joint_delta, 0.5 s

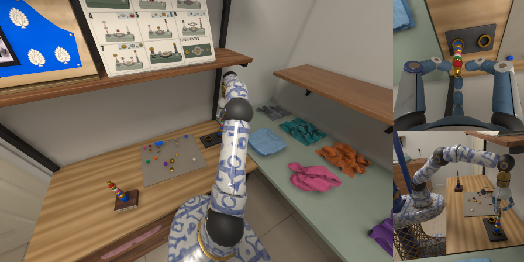R joints 39 46 8 54 -6 80 -82, 544 -338 972, 0 0 -100, 64 77 0, 28, tips 0 -22 133, 19 11 133, -19 11 132. Torso joints 472. Base. Camera 14 115 1501, 65 -32 -69, -44 -90 0

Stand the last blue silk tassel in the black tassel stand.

R491454506562500485504501t500500499i500500500m500500500 B500500500
